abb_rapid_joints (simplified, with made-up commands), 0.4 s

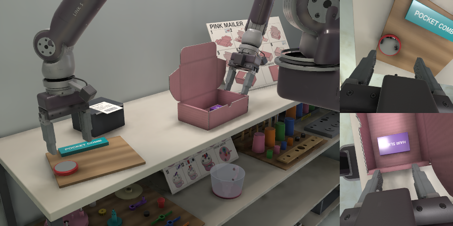R joints 1 45 21 97 58 32 -148, 441 -96 68, -1 45 -89, 100 4 0, 60. L joints 41 61 7 70 0 43 -40, 445 518 78, 0 -1 -100, 2 -100 1, 77. Torso joints 799. Base. Camera -221 797 404, 70 -62 -36, -67 -74 -3
T_ROB_R: MoveAbsJ [1.2,45.1,21.1,97.1,58.1,31.8,-147.6], v10, fine, tool0;
T_ROB_R: g_MoveTo 59.9;
T_ROB_L: MoveAbsJ [40.5,60.6,6.7,70.4,0.3,42.6,-39.5], v10, fine, tool0;
T_ROB_L: g_MoveTo 76.6;
Set_torso [799.3];
Set_base [0.0,0.0,0.0];

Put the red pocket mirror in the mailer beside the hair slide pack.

T_ROB_R: MoveAbsJ [0.8,45.6,21.5,96.7,58.6,30.7,-147.8], v10, fine, tool0;
T_ROB_R: g_MoveTo 60.2;
T_ROB_L: MoveAbsJ [41.7,62.8,5.7,67.3,-0.2,44.1,-40.2], v40, fine, tool0;
Set_base [-0.1,-0.1,0.0];
